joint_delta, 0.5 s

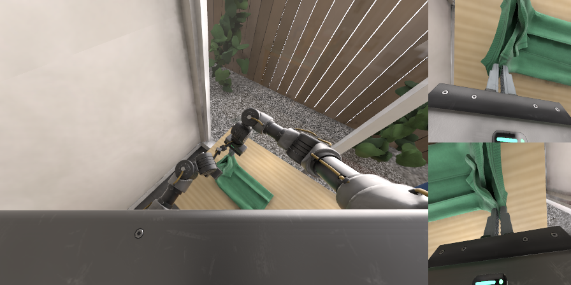R joints 48 13 -62 72 -84 -39 -1, 496 -99 118, 0 11 -99, 71 70 8, 6. L joints 5 -3 -32 100 -40 -89 28, 394 1 116, 23 -15 -96, -69 -72 -5, 6. Torso joints 938. Base. Head 0 58. Camera 119 0 839, 53 0 -85, 0 -100 0

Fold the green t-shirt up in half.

R525613421704523565618498 L554559295566546478663499 B500500500
